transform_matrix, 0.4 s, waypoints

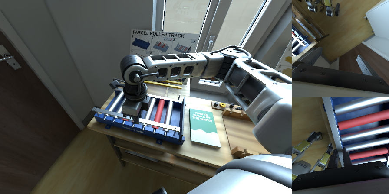R 354 -99 99, 0 0 -100, 77 -64 0, 15. L 360 329 340, 0 0 -100, 0 100 0, 110. Base. Head -23 44. Camera 116 -32 447, 67 -28 -69, -39 -92 0
right matrix: 0.639 0.769 -0.002 0.354 0.769 -0.639 0.002 -0.099 0.000 -0.003 -1.000 0.099; gripper: 0.015
left matrix: -1.000 -0.001 0.000 0.360 -0.001 1.000 -0.001 0.329 0.000 -0.001 -1.000 0.340; gripper: 0.110
base: 0.000 0.000 0.000
head: -0.400 0.760

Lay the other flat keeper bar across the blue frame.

right matrix: 0.639 0.769 -0.002 0.354 0.769 -0.639 0.002 -0.099 0.000 -0.003 -1.000 0.094; gripper: 0.006
head: -0.387 0.759
